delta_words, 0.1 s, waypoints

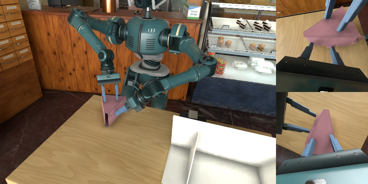R -115 505 782, 13 90 -41, -97 3 -25, 50. L -59 536 719, -70 70 14, 47 30 83, 56. Base. Camera 602, 2 51 86, 100 -4 0

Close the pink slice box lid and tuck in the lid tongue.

R down 4 tipaway 0 L left 6 down 16 away 4 ccw 6 tipleft 7 open 1 B501500500
